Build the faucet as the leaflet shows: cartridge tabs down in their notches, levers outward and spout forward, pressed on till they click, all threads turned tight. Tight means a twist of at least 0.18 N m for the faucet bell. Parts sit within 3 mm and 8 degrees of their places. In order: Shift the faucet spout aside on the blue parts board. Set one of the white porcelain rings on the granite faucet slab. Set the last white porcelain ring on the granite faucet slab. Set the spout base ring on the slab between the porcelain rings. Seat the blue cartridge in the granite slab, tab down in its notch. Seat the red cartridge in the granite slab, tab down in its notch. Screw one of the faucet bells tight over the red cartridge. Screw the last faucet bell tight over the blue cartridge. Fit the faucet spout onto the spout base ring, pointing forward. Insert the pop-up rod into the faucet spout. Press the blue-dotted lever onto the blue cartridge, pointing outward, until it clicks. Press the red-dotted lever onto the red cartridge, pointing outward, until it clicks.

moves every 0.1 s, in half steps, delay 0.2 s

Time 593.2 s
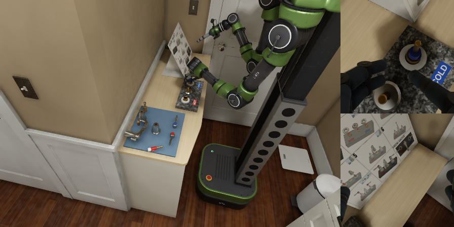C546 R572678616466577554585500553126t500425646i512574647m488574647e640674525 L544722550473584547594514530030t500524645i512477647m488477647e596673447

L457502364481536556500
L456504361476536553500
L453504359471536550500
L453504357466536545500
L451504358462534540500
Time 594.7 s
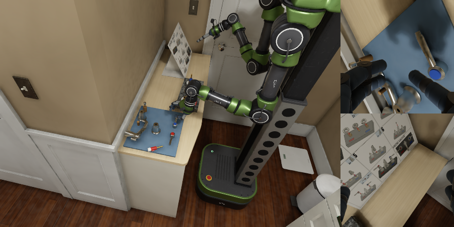C546 R572678616466577554585500553126t500425646i512574647m488574647e640674526 L514724466449578535547560435030t500524645i512477647m488477647e616675428

L443508361450526471500
L444510363454526464500
L445510369458524455500
L451512384464520455500
L461512409474514459500
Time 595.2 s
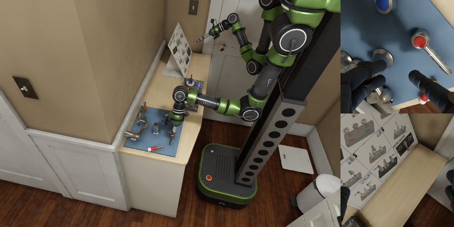C546 R572678616466577554585500553126t500425646i512574647m488574647e640674526 L504727438466593516538529412030t500524645i512477647m488477646e601675432

L475510440483508471500
L486506466
hold
hold
hold
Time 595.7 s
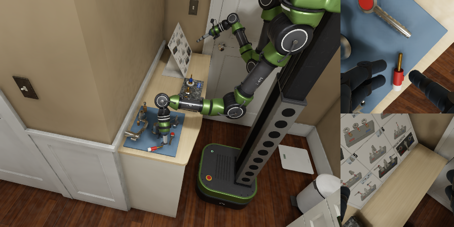C546 R572678616466577554585500553126t500425646i512574647m488574647e640674525 L497729421491600501533504406030t500524645i512477647m488477646e583672432

hold
hold
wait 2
L502500501
hold
hold
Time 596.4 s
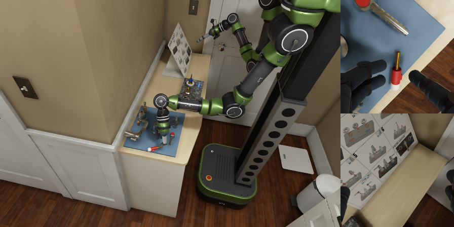C546 R572678616466577554585500553126t500425646i512574647m488574647e640674525 L497729420492600501533503406030t500524645i512477647m488477646e582671432

hold
hold
L500520500t500496500i500504500m500504500
L500540498502500500500
L498558499i500503499m500503499
L498562499t500486495i500512496m500511496
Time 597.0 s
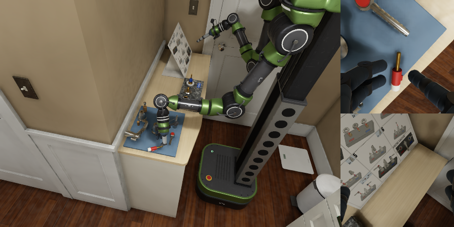C546 R572678616466577554585500553126t500425646i512574647m488574647e640674525 L497731421492600501533503406027t500522645i512479647m488479647e582671432

L500556498502500500500t500496499i500504499m500504499
L500546498t500489496i500509498m500509498
Lt500507503i500494502m500495502
L502514500
hold
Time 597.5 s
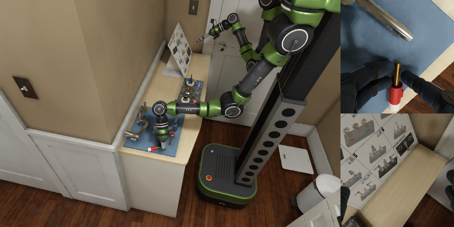C546 R572678616466577554585500553126t500425646i512574647m488574647e640674525 L496741420492600502533504406009t500513643i512487645m488487644e580671432

Lm500497501
Lt500503501
Lt500503501
Lt500503501
hold
Lt500504501
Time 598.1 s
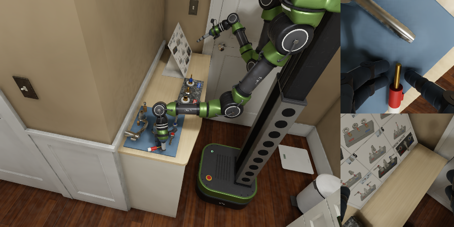C546 R572678616466577554585500553126t500425646i512574647m488574647e640674525 L496743420492600502533504406020t500518645i512481646m488481646e580671432

hold
hold
hold
hold
Lt500503501
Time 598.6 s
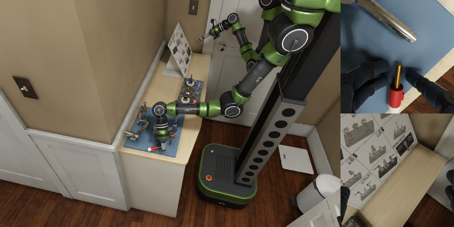C546 R572678616466577554585500553126t500425646i512574647m488574647e640674525 L496743420492600502533504406021t500520645i512481646m488481646e580671432

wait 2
Lt500503502
hold
L502502500t500498501i500503500m500504500
Lt500495500i500504500m500505500
Lt500494499i500504500
Lt500493499i500504500m500505500
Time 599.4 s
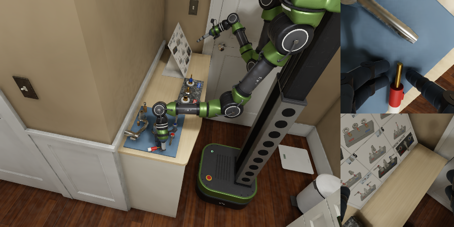C546 R572678616466577554585500553126t500425646i512574647m488574647e640674526 L496743420492600502533504406020t500520646i512482646m488483647e580671432

Lt500494499i500504500m500505500
Lt500495500i500504500m500505500
Lt500496500i500504500m500505500
Lt500496500i500504500m500501500
Lt500499500i500501500m500501500
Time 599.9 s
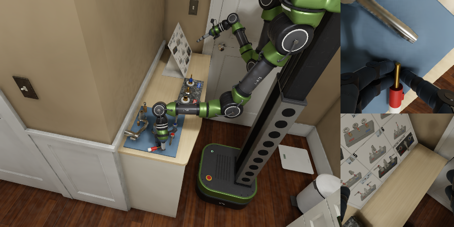C546 R572678616466577554585500553126t500425646i512574647m488574647e640674526 L496743420492600502533504406006t500512645i512488646m488489647e580671432

Lt500495498i500503499m500505498
Lt500491496i500507497m500509496
Lt500488494i500510496m500511495
hold
Lt500488495
